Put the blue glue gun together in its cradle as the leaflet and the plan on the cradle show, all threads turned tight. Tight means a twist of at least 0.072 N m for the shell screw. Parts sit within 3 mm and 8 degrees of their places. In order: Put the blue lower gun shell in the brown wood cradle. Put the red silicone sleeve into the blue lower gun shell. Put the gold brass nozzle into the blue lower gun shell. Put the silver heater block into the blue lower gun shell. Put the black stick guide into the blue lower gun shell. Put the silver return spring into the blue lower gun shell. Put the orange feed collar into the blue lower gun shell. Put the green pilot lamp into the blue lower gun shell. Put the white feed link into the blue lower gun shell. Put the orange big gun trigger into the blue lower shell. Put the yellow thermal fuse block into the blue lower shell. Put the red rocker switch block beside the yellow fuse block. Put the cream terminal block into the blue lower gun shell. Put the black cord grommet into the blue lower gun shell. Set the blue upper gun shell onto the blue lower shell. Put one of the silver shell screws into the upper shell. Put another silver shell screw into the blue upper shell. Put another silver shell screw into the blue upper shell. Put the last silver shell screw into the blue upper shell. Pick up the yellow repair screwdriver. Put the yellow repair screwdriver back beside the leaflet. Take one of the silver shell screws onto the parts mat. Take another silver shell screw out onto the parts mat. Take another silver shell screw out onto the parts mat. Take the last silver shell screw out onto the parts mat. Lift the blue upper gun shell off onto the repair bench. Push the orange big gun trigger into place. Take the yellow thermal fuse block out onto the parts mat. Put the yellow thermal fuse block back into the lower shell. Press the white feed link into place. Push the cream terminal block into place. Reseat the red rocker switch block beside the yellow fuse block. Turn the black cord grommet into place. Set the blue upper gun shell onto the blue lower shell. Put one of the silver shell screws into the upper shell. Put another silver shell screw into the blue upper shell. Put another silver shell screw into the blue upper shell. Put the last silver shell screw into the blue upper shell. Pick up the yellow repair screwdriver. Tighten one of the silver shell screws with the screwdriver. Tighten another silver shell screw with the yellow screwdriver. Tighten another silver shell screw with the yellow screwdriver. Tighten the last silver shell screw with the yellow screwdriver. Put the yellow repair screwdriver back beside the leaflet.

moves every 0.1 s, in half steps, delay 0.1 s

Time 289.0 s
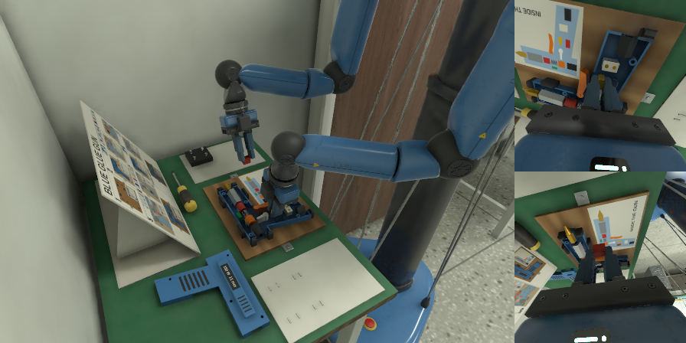C539 R493639437518592464589501546021e559595477 L511657402491598517546520413010e596595380

L502500498490500494500
L500502502482500490500
L500504502478500488500
L498504504478500490500
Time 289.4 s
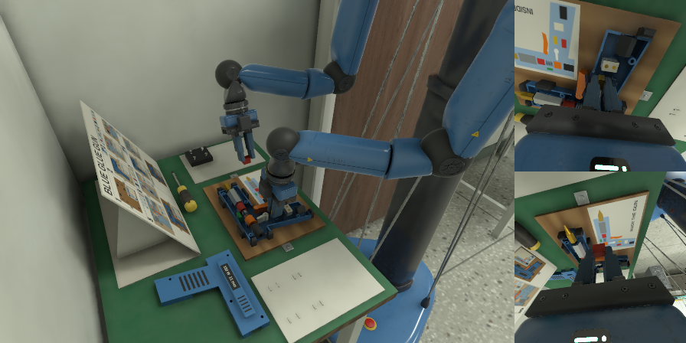C539 R493639437518592464589501546021e559595477 L511658402496600508546509412010e593594381

L500502502486500494500
hold
hold
hold
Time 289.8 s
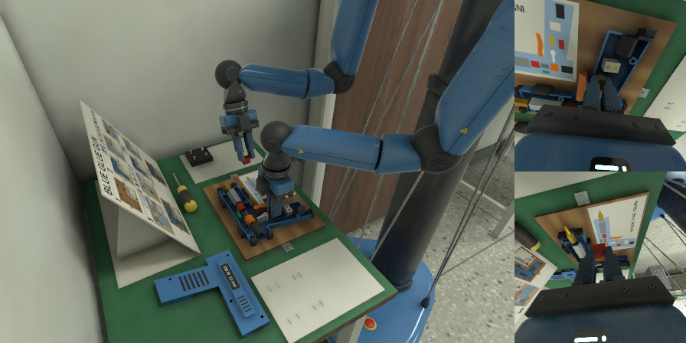C539 R493639437518592464589501546021e559595477 L511658403500600500547500412010e589594383

hold
hold
L500502500
hold
hold
R500500500 L500500500
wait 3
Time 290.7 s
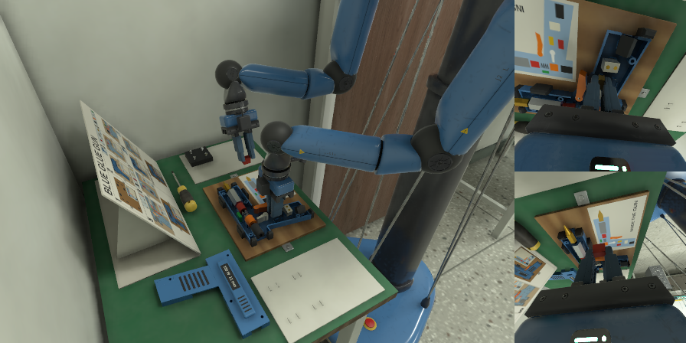C539 R493639437518592464589501546021e559595477 L511658403500600500547500412010e589594383

L500500500500500500510
L500500500500500500506
hold
hold
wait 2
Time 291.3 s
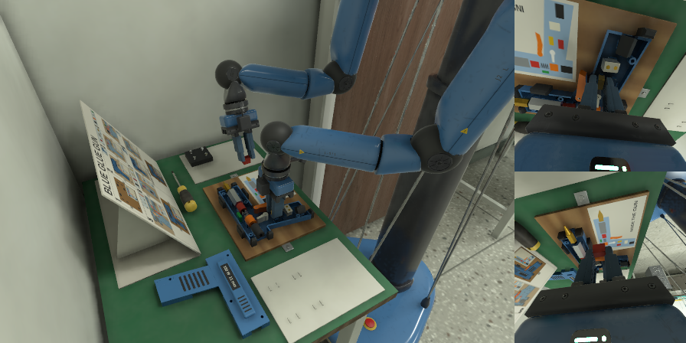C539 R493639437518592464589501546021e559595477 L511658403500600500547500412016e589594383

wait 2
L500486500
L498474498500500500504
L488474494500494500500
L478480488502486500500
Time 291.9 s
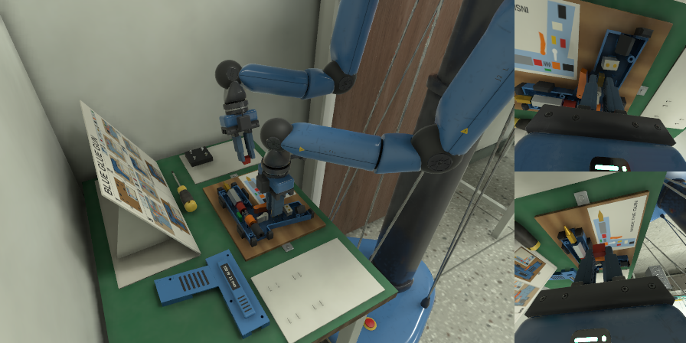C539 R493639437518592464589501546021e559595477 L511655402500600500547500412016e589594383

L472490486502484500500
L472496486500486500500
L484500492500492500500
L496500498
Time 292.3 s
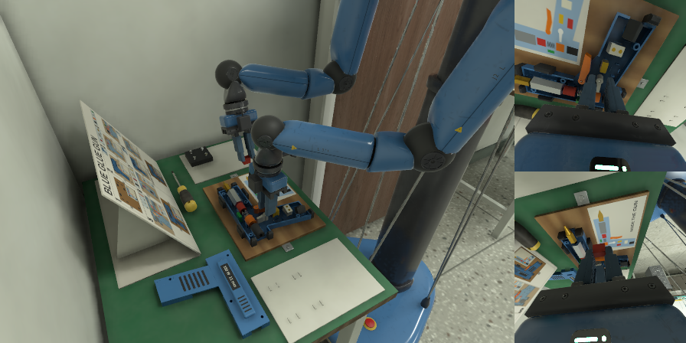C539 R493639437518592464589501546021e559595477 L506652399500600501556501417020e584592383

hold
hold
hold
hold
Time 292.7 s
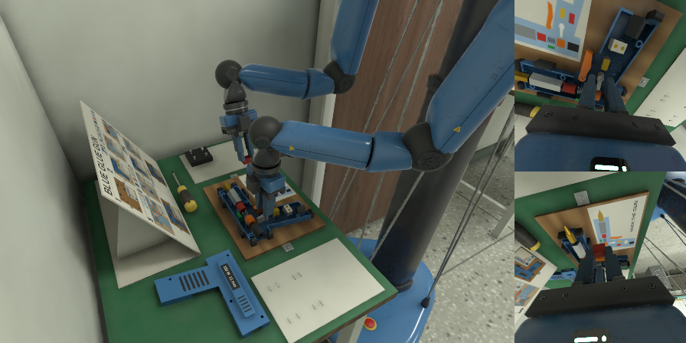C539 R493639437518592464589501546021e559595477 L505653399500600501557501418020e584592383

hold
L500508500500498500500
L502516500
L502516500
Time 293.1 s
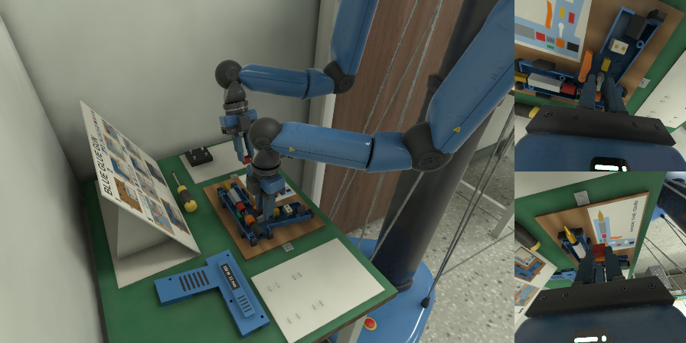C539 R493639437518592464589501546021e559595477 L505654399500600501557501418020e584592383

L502514500
L500512500
L500510498
hold
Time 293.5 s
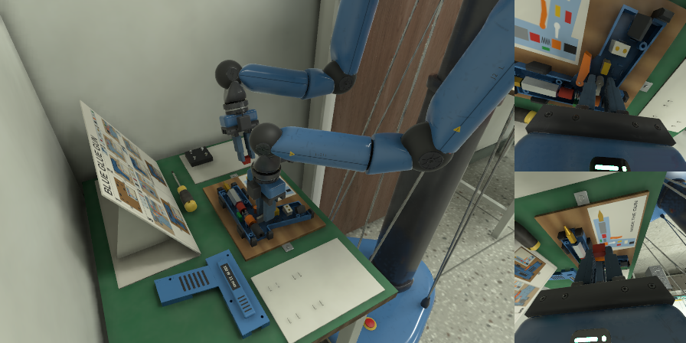C539 R493639437518592464589501546021e559595477 L505657399500600501557501418020e584592383

L500500500
L500500500500500500490
hold
hold
hold
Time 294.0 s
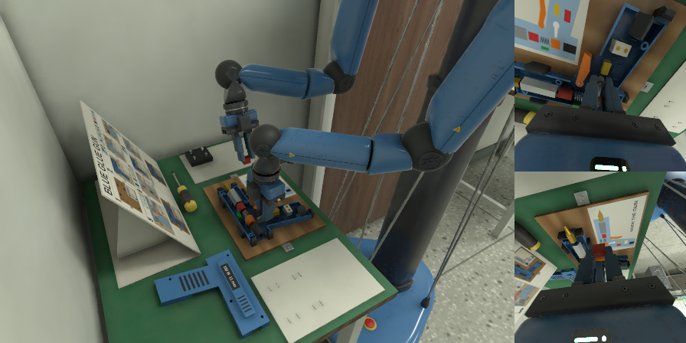C539 R493639437518592464589501546021e559595477 L505657399500600501557501418013e583592383

hold
L500498500500506500496
L500498500500510500500
L500500500500512500500
L500500500500512500500
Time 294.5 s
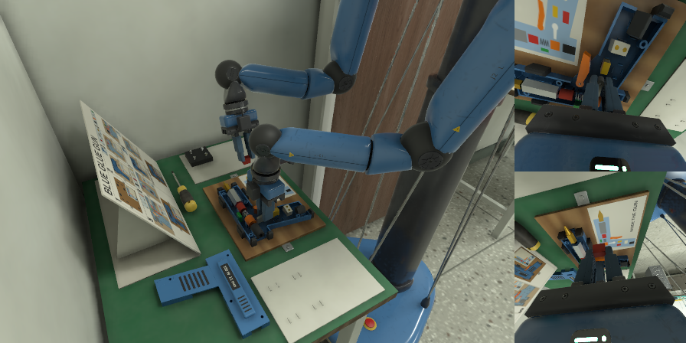C539 R493639437518592464589501546021e559595477 L505657399500600501554501416013e583592383

L500500500500510500500
L500500500500508500500
hold
L502498500500502500510
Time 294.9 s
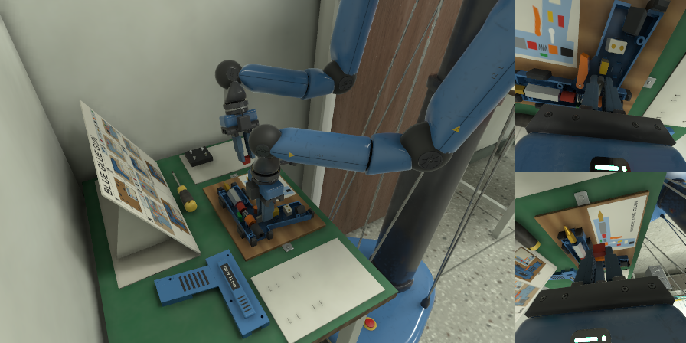C539 R493639437518592464589501546021e559595477 L505658399500600501547501412013e583592383

L502498500500500500505
hold
hold
L500500500
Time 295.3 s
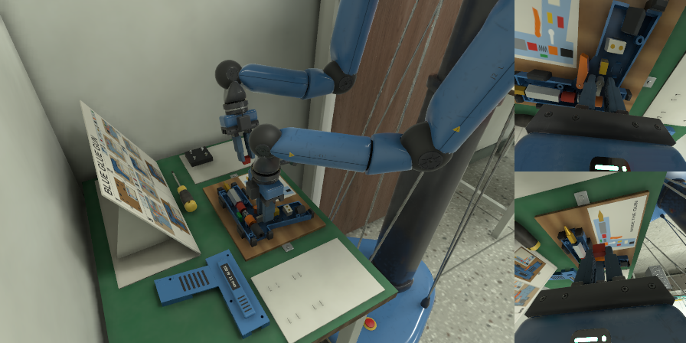C539 R493639437518592464589501546021e559595477 L505657399500600501547501412023e583592383

hold
hold
hold
hold
hold
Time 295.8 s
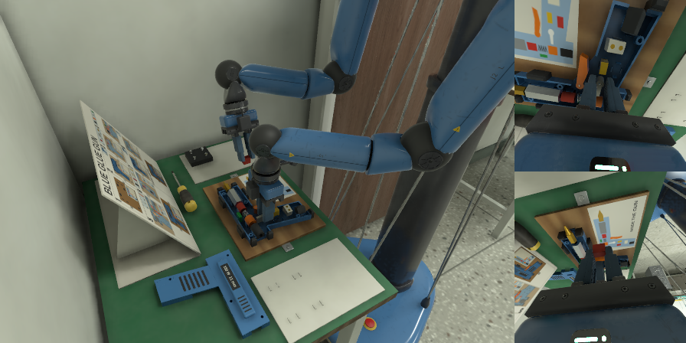C539 R493639437518592464589501546021e559595477 L505657399500600501547501412018e583592383

hold
L500484500
L502468500500500500511
L518470504506500502500
L534480510512500506500
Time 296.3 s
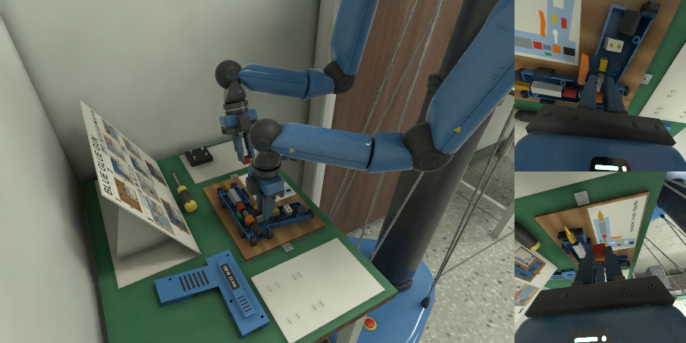C539 R493639437518592464589501546021e559595477 L506653399499600502547502412018e584592383

L546490512516500508500
L554498513520498508500
L550502512518498508500
L540500510514500506500
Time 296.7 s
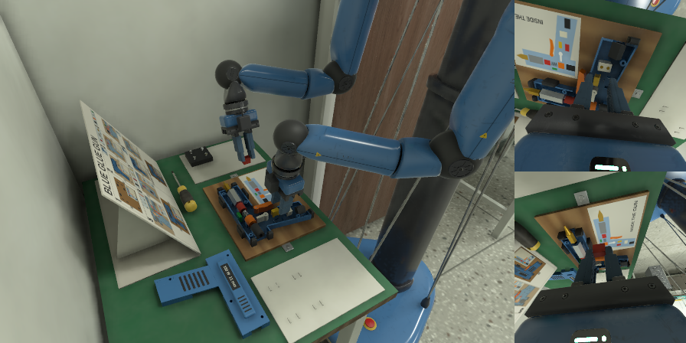C539 R493639437518592464589501546021e559595477 L516651402494599515547516413029e597595380

L522500506
L506500502502500500500
hold
hold
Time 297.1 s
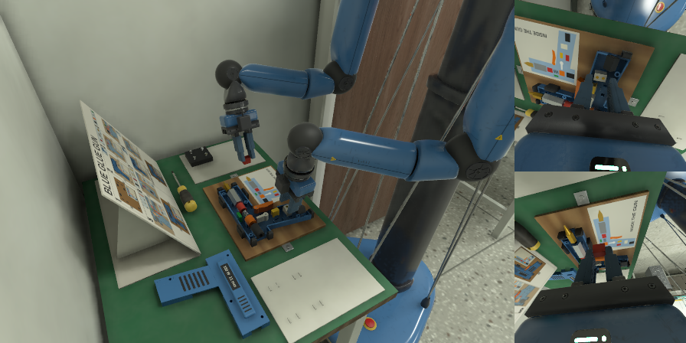C539 R493639437518592464589501546021e559595477 L520651403492598519547521414029e604595379

L500500500
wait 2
L496508500498502500500
L494516500496502500500
L496516502
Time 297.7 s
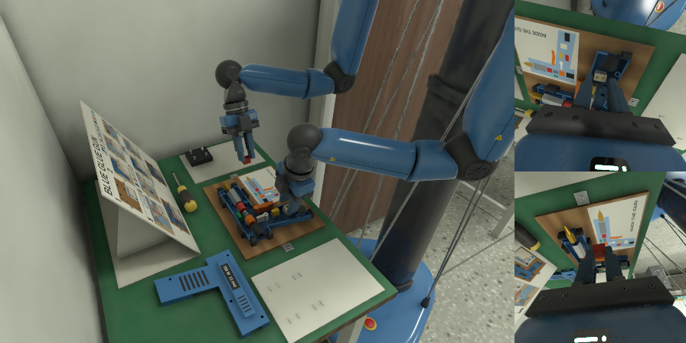C539 R493639437518592464589501546021e559595477 L520652403492598519546520414029e604595379

L498514504
L500512502
L500512502
hold
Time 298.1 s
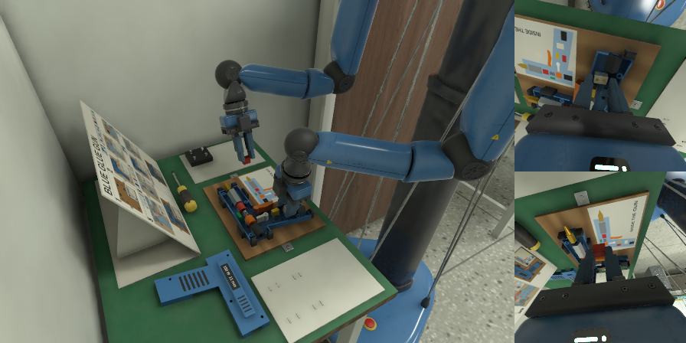C539 R493639437518592464589501546021e559595477 L519656403492598517546519413029e603595379

hold
L500500500500500500487
hold
hold
hold
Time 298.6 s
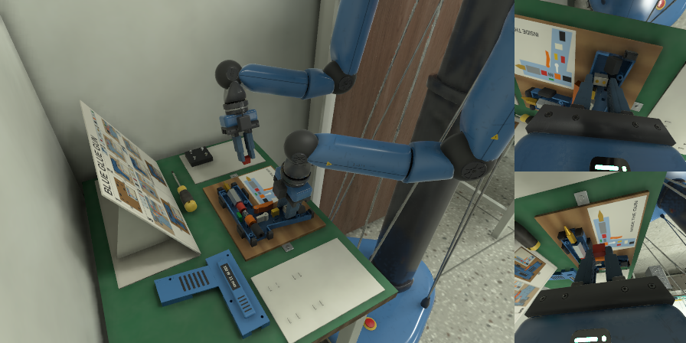C539 R493639437518592464589501546021e559595477 L519657404492598518546519413029e602595379

hold
hold
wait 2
L502498498500500502490
L502498496
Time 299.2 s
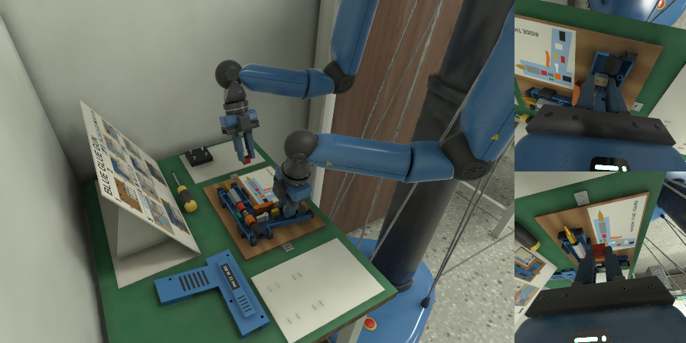C539 R493639437518592464589501546021e559595477 L519657404492598518546519413023e602595379

L502498496500500502500
L502498496
L502500498494500496500
L500502500488500492500
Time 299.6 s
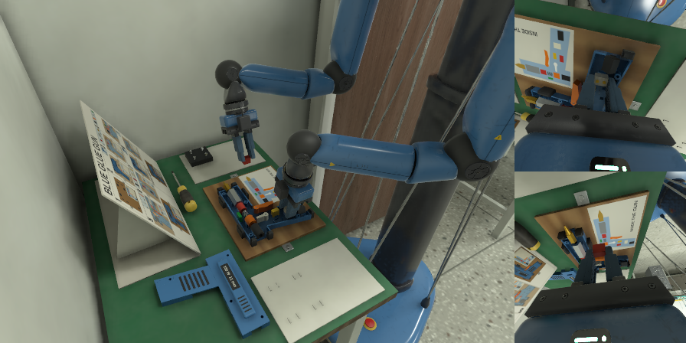C539 R493639437518592464589501546021e559595477 L520656403491598517546519413022e604595379

L500502500484500492500
L500502500482500492500
L500504502484500492500
L500502502488500492500
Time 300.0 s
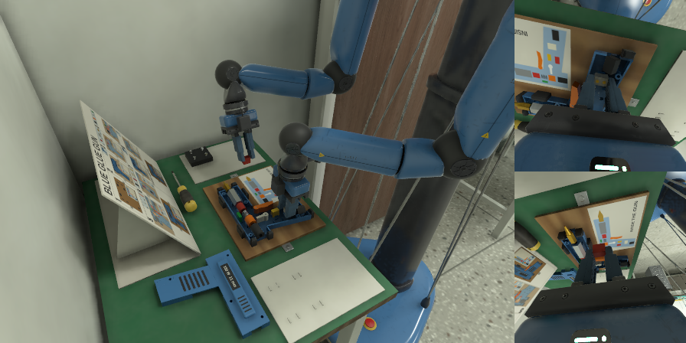C539 R493639437518592464589501546021e559595477 L519657403497600504546505412022e599595380

L500500500494500496500
L500500500
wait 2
L500500500498500500510
L500500500498500500506
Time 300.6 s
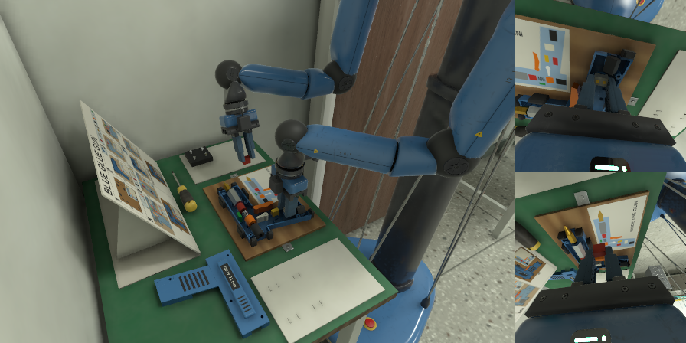C539 R493639437518592464589501546021e559595477 L519657403500600500547500412022e596595381

L500500500500500500500
hold
hold
hold
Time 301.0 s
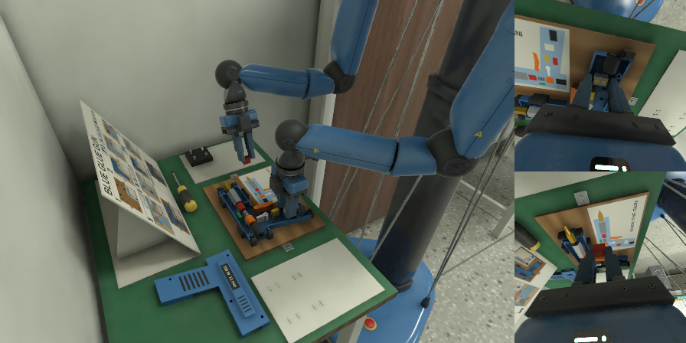C539 R493639437518592464589501546021e559595477 L519657403500600500547500412028e596595381

hold
L500498500
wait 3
L500472500
L496448494500494500513
L480450470500472500500
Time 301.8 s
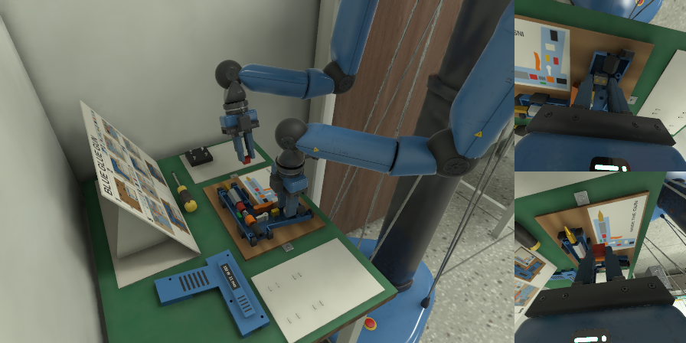C539 R493639437518592464589501546021e559595477 L519654403500600500547500412028e596595381

L461462444500450500500
L447480424500432500500
R502500496 L439494413500420500500
R512504478 L437500409500416500500
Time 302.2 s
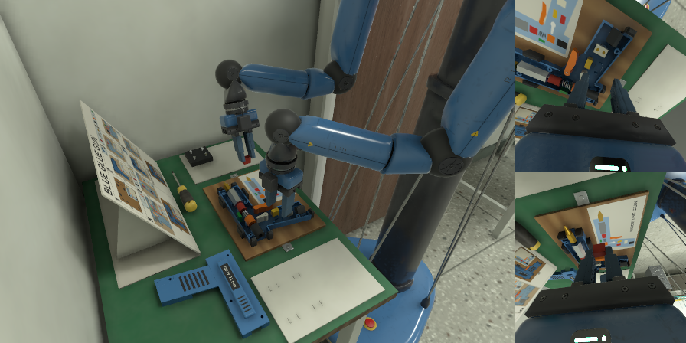C539 R493639437518592464589501546021e559595477 L512646392500600500574500433041e591594381

R522508456 L437500409500416500500
R533510436 L437498409498418500500
R543512420 L437498409498418500500
R545512414 L439502411500418500500
